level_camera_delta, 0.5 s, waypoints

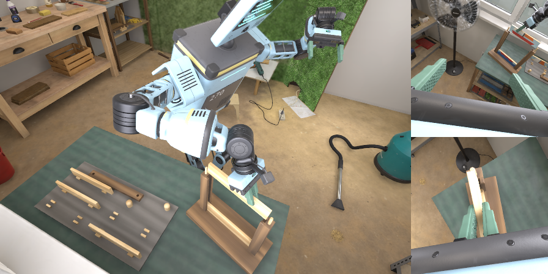R 160 604 339, 28 92 -27, -68 0 -73, 11. L 503 404 872, -11 48 -87, -99 -5 10, 110. Base. Camera 930, 2 71 70, 100 -3 0

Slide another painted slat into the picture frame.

R500642499496500496489 L500500500 B500500500
